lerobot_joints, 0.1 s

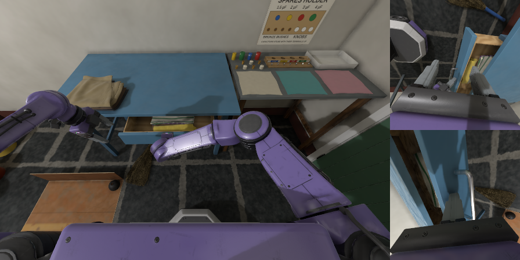R joints 86 -11 59 78 -113 -80 45, 517 128 754, 69 1 -72, -72 -1 -69, 0. L joints 89 89 89 112 -55 -88 -43, 458 374 903, 17 -26 -95, 98 0 18, 70. Torso joints 694. Base. Head 0 55. Camera 119 0 1399, 58 0 -82, 0 -100 0
{"right_j1.pos": 85.6, "right_j2.pos": -11.5, "right_j3.pos": 58.8, "right_j4.pos": 78.2, "right_j5.pos": -113.4, "right_j6.pos": -80.5, "right_j7.pos": 44.8, "right_grip.pos": 0, "left_j1.pos": 89.4, "left_j2.pos": 88.7, "left_j3.pos": 89.2, "left_j4.pos": 112.5, "left_j5.pos": -55.0, "left_j6.pos": -87.7, "left_j7.pos": -43.1, "left_grip.pos": 75, "t1.pos": 693.7, "forward.pos": 0.0, "left.pos": 0.0, "turn_left.pos": 0.0, "pan.pos": 0.0, "tilt.pos": 55.0}

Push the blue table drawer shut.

{"right_j1.pos": 84.7, "right_j2.pos": -13.0, "right_j3.pos": 57.2, "right_j4.pos": 72.3, "right_j5.pos": -116.2, "right_j6.pos": -77.3, "right_j7.pos": 43.1, "right_grip.pos": 0, "left_j1.pos": 89.3, "left_j2.pos": 88.3, "left_j3.pos": 89.1, "left_j4.pos": 112.0, "left_j5.pos": -54.9, "left_j6.pos": -87.7, "left_j7.pos": -43.3, "left_grip.pos": 75, "t1.pos": 693.6, "forward.pos": -0.2, "left.pos": 0.0, "turn_left.pos": 0.0, "pan.pos": 0.0, "tilt.pos": 55.0}
